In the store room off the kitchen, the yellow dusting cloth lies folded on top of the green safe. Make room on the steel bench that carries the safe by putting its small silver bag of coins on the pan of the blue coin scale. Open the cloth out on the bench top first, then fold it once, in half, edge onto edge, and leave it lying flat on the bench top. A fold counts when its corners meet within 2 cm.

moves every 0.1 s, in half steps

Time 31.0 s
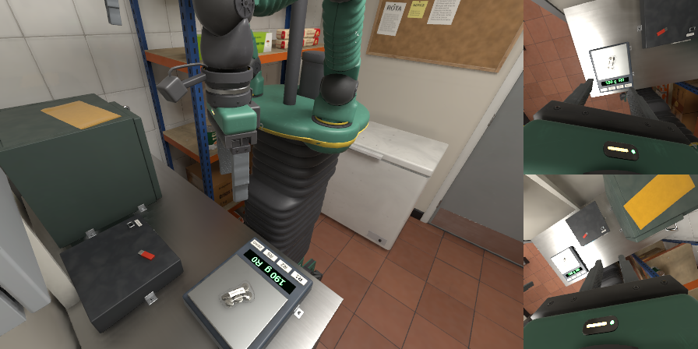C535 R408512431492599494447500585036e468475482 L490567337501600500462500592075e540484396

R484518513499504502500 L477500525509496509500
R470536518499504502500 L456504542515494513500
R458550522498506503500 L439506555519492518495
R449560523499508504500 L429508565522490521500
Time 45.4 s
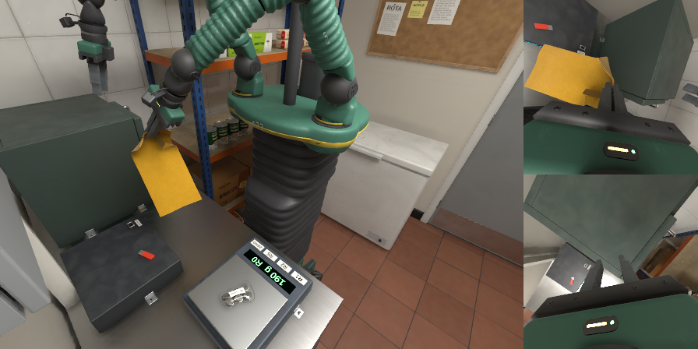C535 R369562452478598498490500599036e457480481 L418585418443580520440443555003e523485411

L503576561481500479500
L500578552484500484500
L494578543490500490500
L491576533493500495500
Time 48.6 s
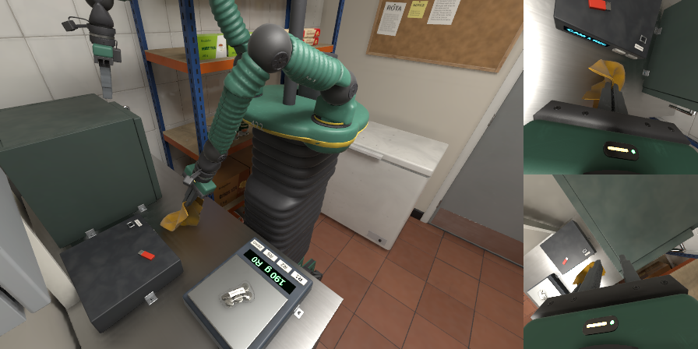C535 R378564447482598491453499588039e460477484 L440648408453588511434457561003e507517391

R533502484501464498500 L553570452
R533502484501464498500 L555568453
R533502484501462498500 L554568455
R533500484501462498500 L552566454
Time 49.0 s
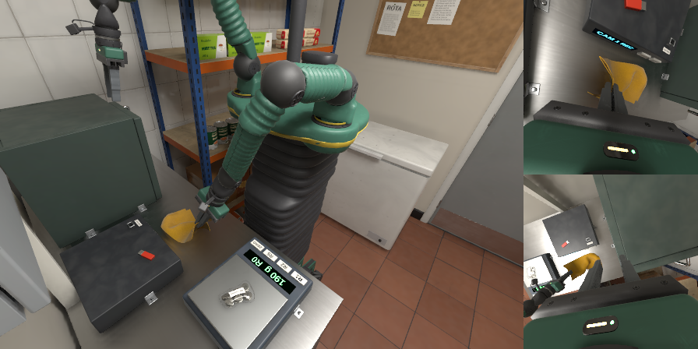C535 R384565444486598487430499572039e462476486 L451664398453588511434457561003e514532378

R533502484501464498500 L550560457
R533502484501464498500 L545554461
R532502483498462499500 L540546467
R533504484500462497500 L532538471
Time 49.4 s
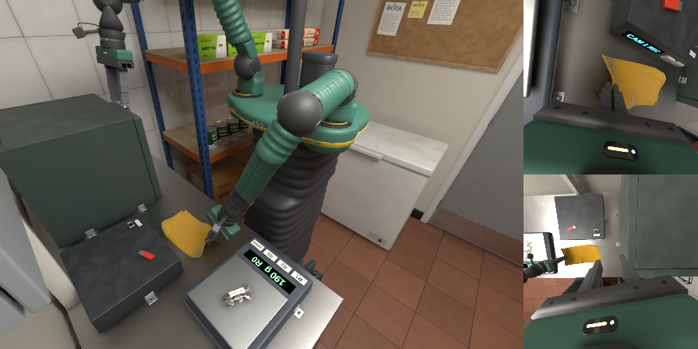C535 R391566440491598484413500549039e463476487 L460675390453588511434457561003e523544370

R536514487502464497500 L525526478
R539526486504464498500 L518516485
R546542486506464499500 L509506494
R551556487508464499500
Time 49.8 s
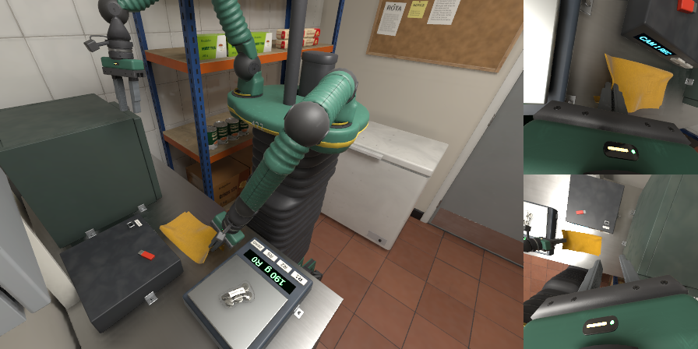C535 R400574437496599486403500524039e463476486 L463679387453588511434457561003e527549368

R552562488511466498500
R550558489511470498500
R540544492507478497500
R527528497503484500500
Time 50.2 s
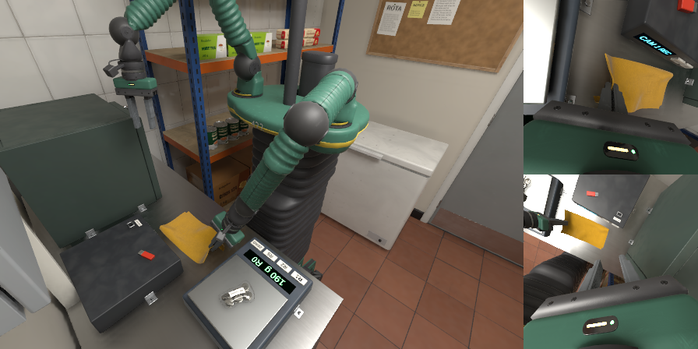C535 R408586434500600492400500504039e462477483 L463679387453588511434457561003e527548368

R513512499
R506502502500498500500
hold
L502498501
hold
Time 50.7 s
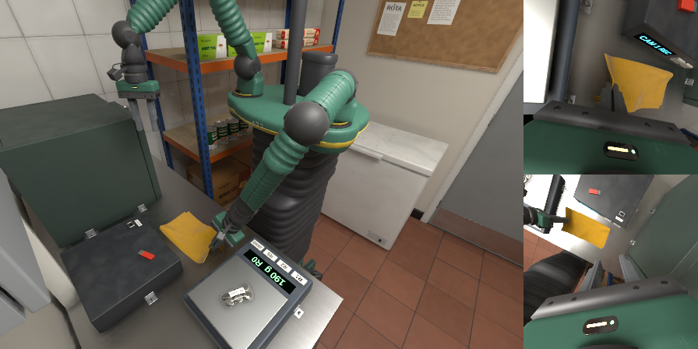C535 R409587434500600493400500502039e461478482 L463679387453588511434457561003e527548368

R502496501
R500496503
R499496502 L500498503
hold
hold
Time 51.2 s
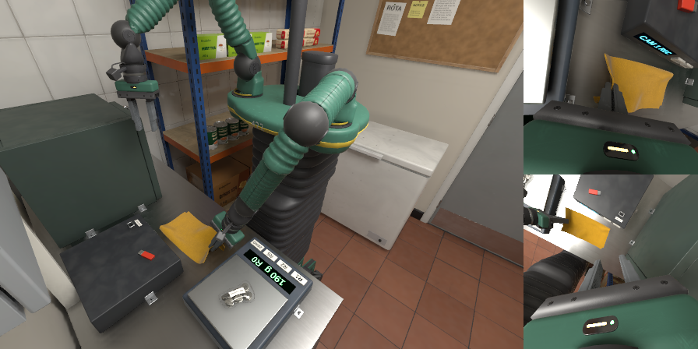C535 R409587434500600492400500502039e461478482 L463679388453588511434457561003e527549368

hold
R506510502502496501500 L503496500500500500510
R510524503502490501500 L503494500500500500513
R519544501503484500500 L504490498498502499500
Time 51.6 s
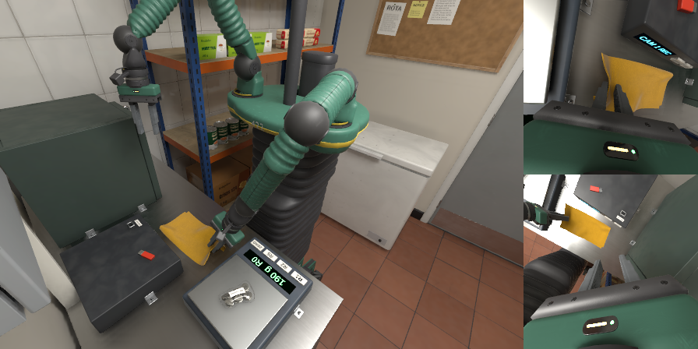C535 R410591434500600493400500497039e460478481 L463679387454588511434457561016e527548368

R523560502504480501500 L506486495498504496504
R526572501504476501500 L509476491495510489500
R529576501504474501500 L514466490493516483506
R529576501504474501500 L512466494491520479500
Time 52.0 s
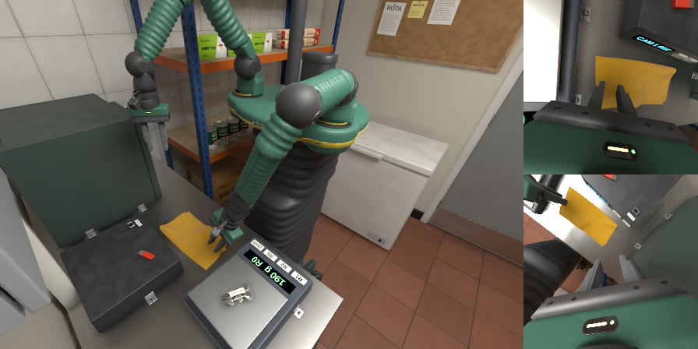C535 R416607434501600498402500479039e455483476 L465673385463592511436466569026e522540371

R528576502503474502500 L507472500489524478506
R525576503503474502500 L501478506489528478500
R522574503503476502500 L497482510488530479506
R517570500502478501500 L496486512488530479500
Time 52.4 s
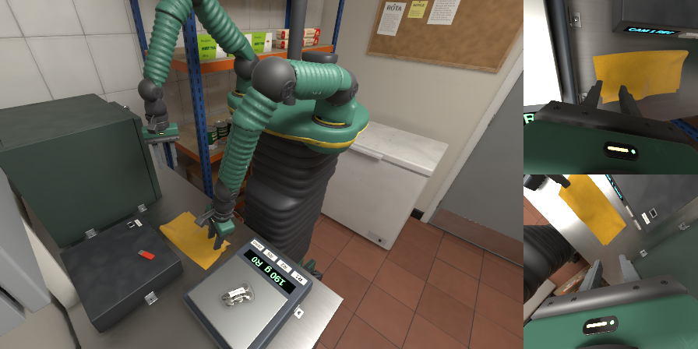C535 R420624434500600500408500461039e450490468 L465670387479597509448481583038e509531383

R513568499500482500500 L499486512486530478504
R510568500500482500500 L499486512485530480500
R510568500499482502500 L496488512487528481500
R510566500499482502500 L495492514490530483500
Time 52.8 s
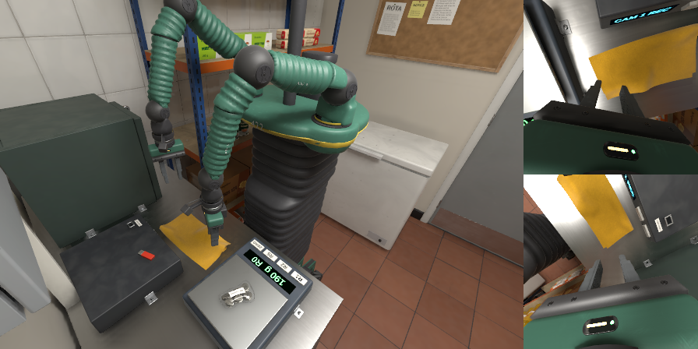C535 R422640434500600500414501448039e444500462 L464668389495600502466496594042e499528397

R511566498499482502500 L494496515492532487500e479510529
R511566498499482502500 L490500517495534494500e486514517
R511566498500482500500 L487504518498536499500
R511568498500484500500 L485506518500538500500
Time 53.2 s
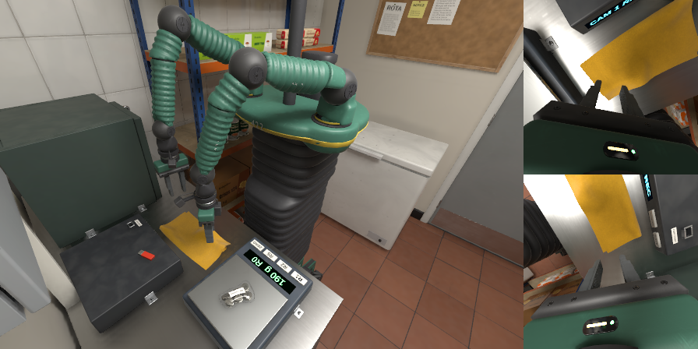C535 R424655433501600501422501437039e440511456 L461668392500600500491500600042e496529402

R511566498499484502500 L485506521500538500500
R510564497499482502500 L486506520500536500500
R508558499499484502500 L487506518500532500500
R507544500499488502500 L490504515500524500500
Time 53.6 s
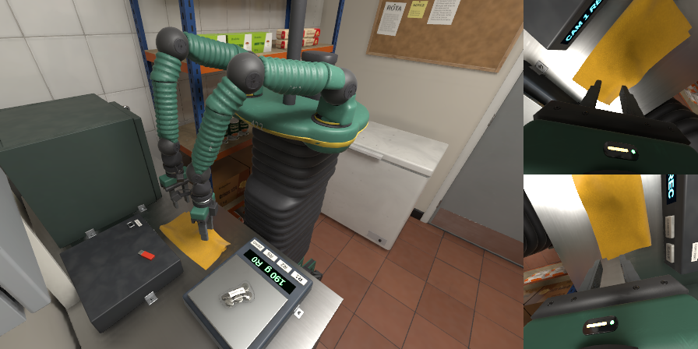C535 R426669433500600500430500428039e438524451 L457670396500600500517500599042e494532403

R507526500500492500500 L496500509500516500500
R504510501 L499498504499508502500
L502498501
hold
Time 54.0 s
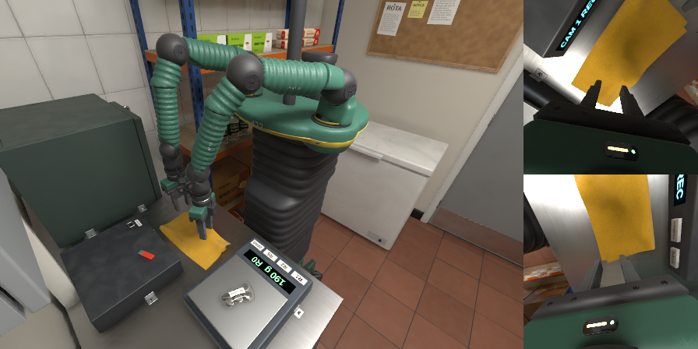C535 R426672433500600500432501427039e437528450 L457671397500600499522501597042e494533404

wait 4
L504496501
hold
hold
hold
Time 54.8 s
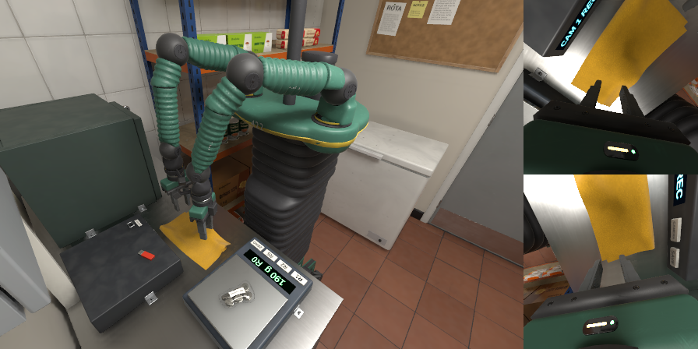C535 R426672433500600500432500427039e437528450 L457670397500600499522501597042e494533403

R501506496499498502503
R497518490499494502500
R490528486500490500500
R489536485500490500500
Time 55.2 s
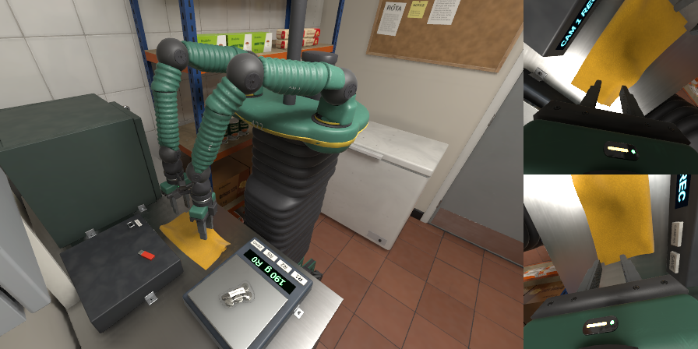C535 R425676431500600500435500424042e436532449 L457670397500600499522501597042e494533403

R490536486499492502500
R495532489499494502500
R499522494
R501514498
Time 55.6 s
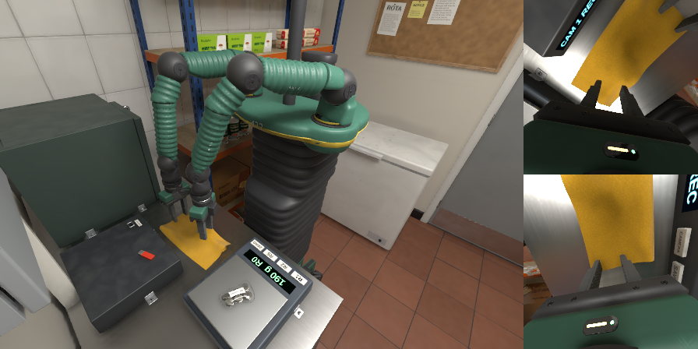C535 R423684428500600500438500421042e435540448 L457671397500600499522501597042e494533403

hold
hold
R503498502
hold
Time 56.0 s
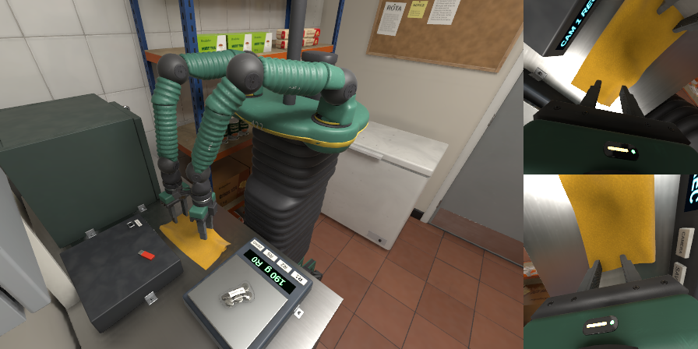C535 R423685428500600500438500421042e435541448 L457670397500600499522501597042e494533403

hold
hold
R503498500
hold
R503500500
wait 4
R501500498500500500490
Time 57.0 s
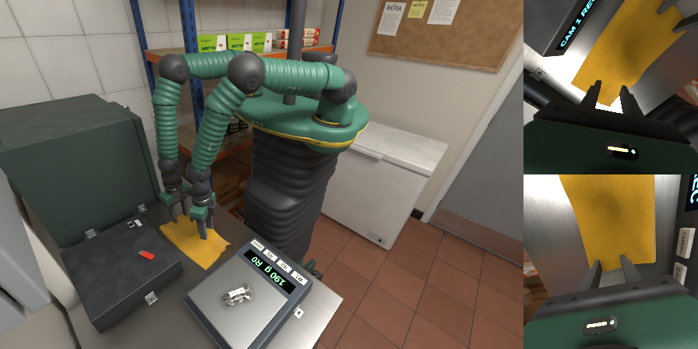C535 R423685428500600500438500421041e435541448 L457670397500600499522501597042e494533403

R500500497500500500490
R498500496500500500490
R497500493
R496500492499500502494
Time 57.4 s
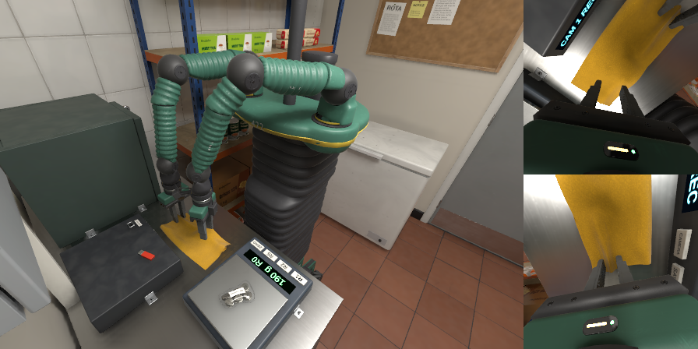C535 R422685427500600500438500421020e435542448 L457670397500600499522501597042e494533403

R496500492
R496500495500500500492
R496500495
R496500495500500500496
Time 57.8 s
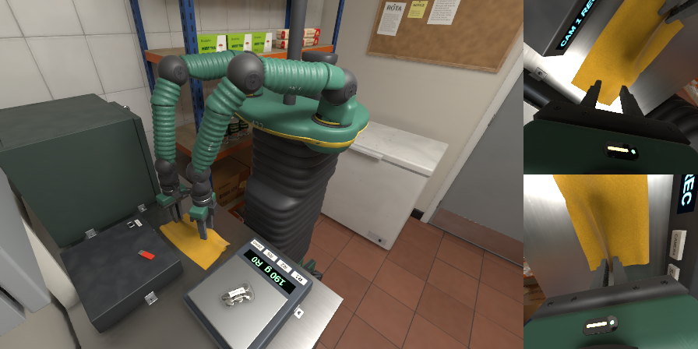C535 R421685426500600500438500421006e435542449 L457670397500600499522501597042e494533403

R497500493
R497500493500500500495
R496500495
R496500495
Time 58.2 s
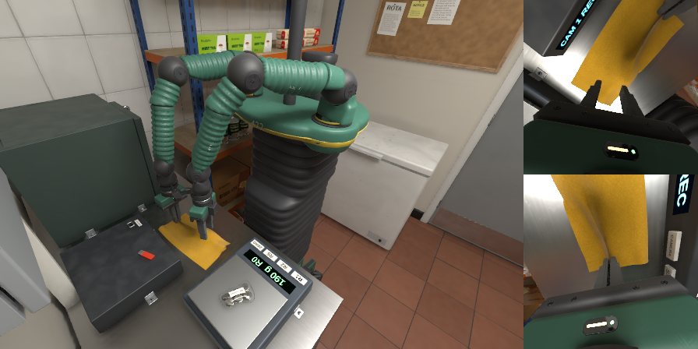C535 R420685425500600500438500421002e435543449 L457670397500600499522501597042e494533403

hold
hold
hold
R500490497
R496482495
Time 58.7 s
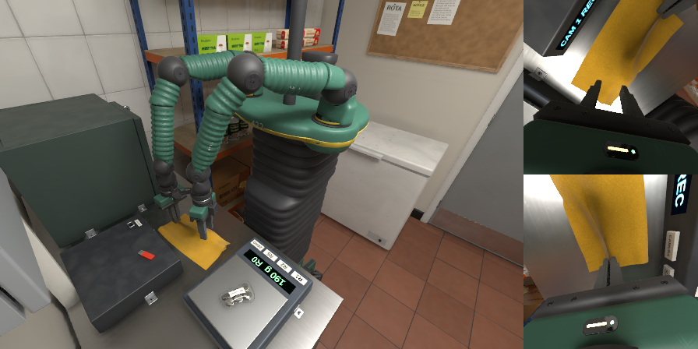C535 R419684424500600500438500421002e434543449 L457670397500600499522501597042e494533403

R491468489
R487454484
R483444478
R479442478500502500500
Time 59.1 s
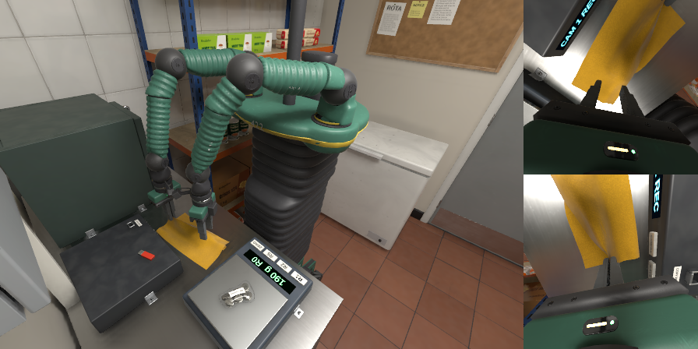C535 R417677421500600500439500421002e434537450 L457671397500600499522501597042e494533403

R476442475500506500500
R472446473500508500500
R471450472500508500500
R474454474500508500500
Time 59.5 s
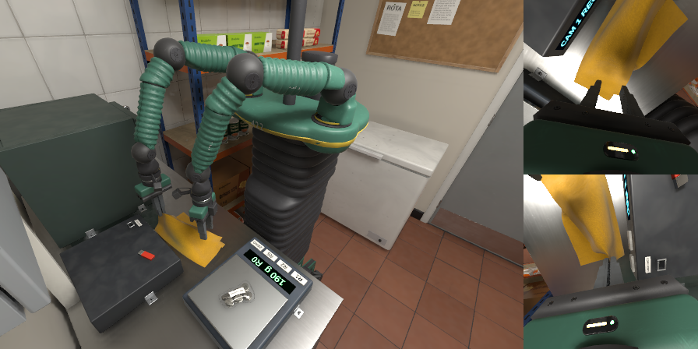C535 R410665415500600500435500424002e433531452 L457670397500600499522501597042e494533403

R482464480500506500500
R489476487500504500500
R496486495
R501494498499502502500
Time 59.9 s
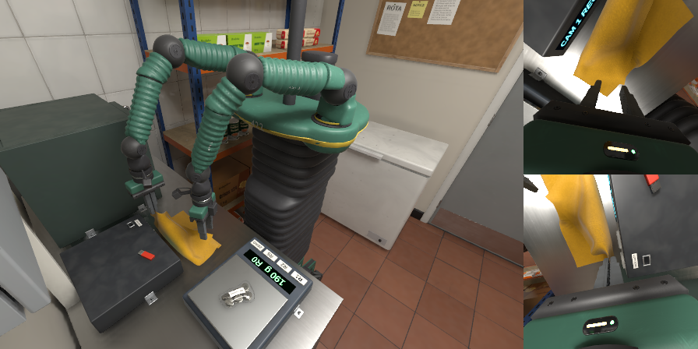C535 R406659412500600500432500426002e433529453 L457670397500600499522501597042e494533403

hold
hold
hold
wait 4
R497494498
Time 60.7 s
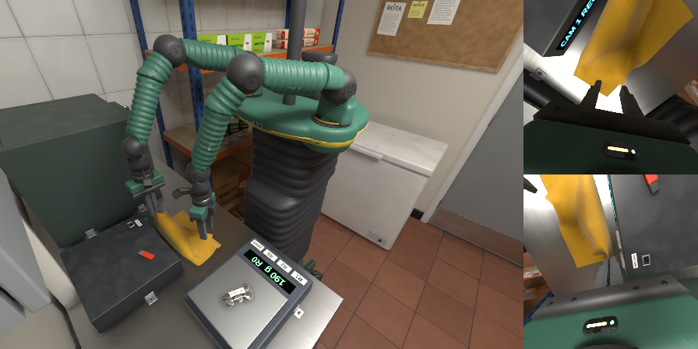C535 R406659412499600499432499427002e433529453 L457670397500600499522501597042e494533403

R489490495
R479484492
R473482490
R475484490
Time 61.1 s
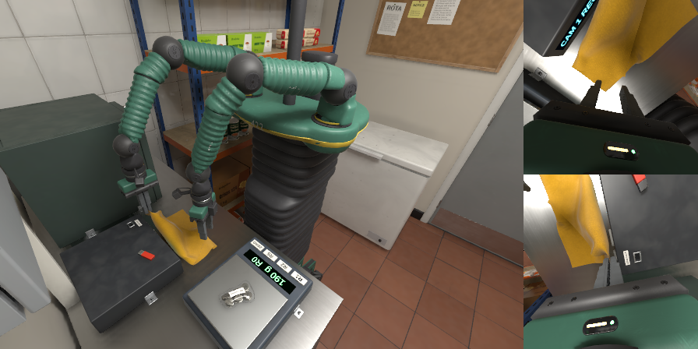C535 R401657410499600499432499427002e432530454 L457670397500600499522501597042e494533403

R481488492
hold
R500494500
hold
